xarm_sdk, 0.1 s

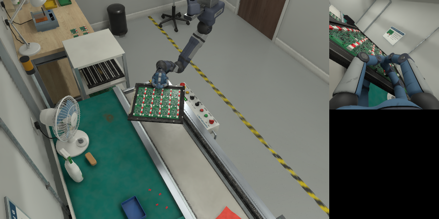R 629 91 1097, 79 57 23, 57 -82 4, 0, tips 0 -8 141, 6 2 140, -4 2 137, -37 -1 146. Base. Camera 1514 848 2230, -51 -41 -76, -62 78 -1
arm.set_servo_cartesian([628.7, 91.4, 1097.0, 9.5, -76.7, -154.2])
arm.set_gripper_position(0)
arm.move_thumb(0.0, -7.9, 140.9)
arm.move_index(6.4, 1.5, 140.3)
arm.move_middle(-4.1, 2.4, 137.4)
arm.move_ring(-36.8, -1.2, 146.0)
base.move(0.0, 0.0, 0.0)

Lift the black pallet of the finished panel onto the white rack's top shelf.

arm.set_servo_cartesian([629.7, 92.8, 1101.1, 7.6, -74.4, -152.3])
arm.move_thumb(0.0, 2.0, 134.1)
arm.move_index(-10.3, 0.0, 128.5)
arm.move_middle(0.1, -8.8, 128.9)
arm.move_ring(1.6, 0.3, 129.4)
base.move(-47.3, -34.3, -2.8)
